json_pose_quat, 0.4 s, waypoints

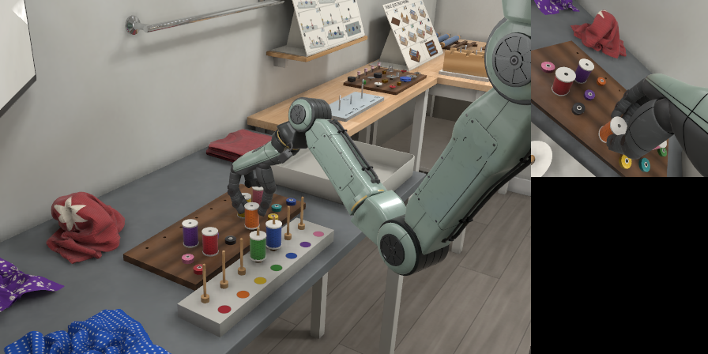R 653 133 74, 0 0 -100, 81 59 0, 27, tips 19 32 149, 31 78 150, 8 78 150, -13 48 73. Base. Camera -435 684 701, 80 -43 -41, -47 -88 1
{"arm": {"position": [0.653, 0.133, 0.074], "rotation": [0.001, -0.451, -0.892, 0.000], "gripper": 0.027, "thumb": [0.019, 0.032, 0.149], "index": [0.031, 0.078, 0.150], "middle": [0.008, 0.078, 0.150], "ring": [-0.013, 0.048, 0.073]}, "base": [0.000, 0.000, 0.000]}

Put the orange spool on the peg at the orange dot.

{"arm": {"position": [0.602, 0.176, 0.115], "rotation": [0.001, -0.446, -0.895, 0.000], "gripper": 0.012, "thumb": [0.021, 0.044, 0.146], "index": [0.030, 0.072, 0.149], "middle": [0.008, 0.074, 0.149], "ring": [-0.013, 0.050, 0.068]}}
